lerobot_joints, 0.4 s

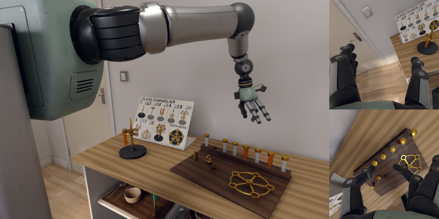R joints 105 51 -130 59 -68 12 -110, 599 -581 1057, 6 -17 -98, -87 -49 4, 40, tips 0 -30 145, 23 103 129, 0 28 147, -23 103 129. L joints -31 32 65 142 -68 -4 135, 424 410 1217, 89 -24 -38, -40 -81 -44, 126, tips 0 76 145, 23 -74 147, 0 -74 147, -23 -74 147. Torso joints 881. Base. Camera -352 -468 1345, 92 29 -26, 29 -96 -3
{"right_j1.pos": 104.7, "right_j2.pos": 50.7, "right_j3.pos": -129.6, "right_j4.pos": 59.2, "right_j5.pos": -68.3, "right_j6.pos": 11.8, "right_j7.pos": -109.9, "right_grip.pos": 32, "right_thumb_x.pos": 0.0, "right_thumb_y.pos": -29.8, "right_thumb_z.pos": 145.1, "right_index_x.pos": 23.0, "right_index_y.pos": 102.6, "right_index_z.pos": 129.0, "right_middle_x.pos": 0.0, "right_middle_y.pos": 28.2, "right_middle_z.pos": 146.5, "right_ring_x.pos": -23.0, "right_ring_y.pos": 102.6, "right_ring_z.pos": 128.9, "left_j1.pos": -31.5, "left_j2.pos": 31.9, "left_j3.pos": 65.5, "left_j4.pos": 141.9, "left_j5.pos": -68.2, "left_j6.pos": -4.2, "left_j7.pos": 135.1, "left_grip.pos": 100, "left_thumb_x.pos": 0.0, "left_thumb_y.pos": 75.7, "left_thumb_z.pos": 144.9, "left_index_x.pos": 23.0, "left_index_y.pos": -74.1, "left_index_z.pos": 146.5, "left_middle_x.pos": 0.0, "left_middle_y.pos": -74.1, "left_middle_z.pos": 146.5, "left_ring_x.pos": -23.0, "left_ring_y.pos": -74.1, "left_ring_z.pos": 146.5, "t1.pos": 880.9, "forward.pos": 0.0, "left.pos": 0.0, "turn_left.pos": 0.0}

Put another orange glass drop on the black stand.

{"right_j1.pos": 94.3, "right_j2.pos": 49.6, "right_j3.pos": -125.6, "right_j4.pos": 54.9, "right_j5.pos": -62.0, "right_j6.pos": 9.7, "right_j7.pos": -109.2, "right_grip.pos": 32, "right_thumb_x.pos": 0.0, "right_thumb_y.pos": -30.0, "right_thumb_z.pos": 145.1, "right_index_x.pos": 23.0, "right_index_y.pos": 102.5, "right_index_z.pos": 129.4, "right_middle_x.pos": 0.0, "right_middle_y.pos": 28.4, "right_middle_z.pos": 146.5, "right_ring_x.pos": -23.0, "right_ring_y.pos": 102.6, "right_ring_z.pos": 129.4, "left_j1.pos": -31.5, "left_j2.pos": 31.8, "left_j3.pos": 65.4, "left_j4.pos": 141.9, "left_j5.pos": -68.2, "left_j6.pos": -4.2, "left_j7.pos": 134.9, "left_grip.pos": 100, "left_thumb_x.pos": 0.0, "left_thumb_y.pos": 75.8, "left_thumb_z.pos": 144.9, "left_index_x.pos": 23.0, "left_index_y.pos": -74.1, "left_index_z.pos": 146.5, "left_middle_x.pos": 0.0, "left_middle_y.pos": -74.1, "left_middle_z.pos": 146.5, "left_ring_x.pos": -23.0, "left_ring_y.pos": -74.1, "left_ring_z.pos": 146.5, "t1.pos": 882.0, "forward.pos": 0.1, "left.pos": -0.1, "turn_left.pos": 0.0}
